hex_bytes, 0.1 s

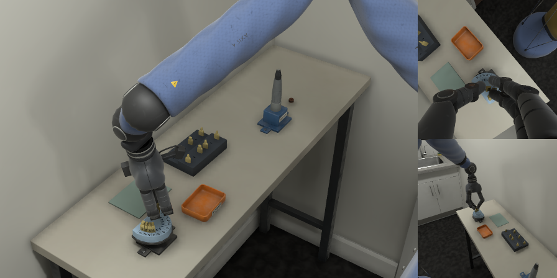R -112 1005 1052, 14 98 16, 22 13 -97, 5, tips 0 -15 176, 15 11 177, -15 14 178. Base. Camera 1126, 0 62 79, 100 0 0

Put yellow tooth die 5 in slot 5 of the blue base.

7D983185881C7ED76EFFF800800800800800800800800800800800800
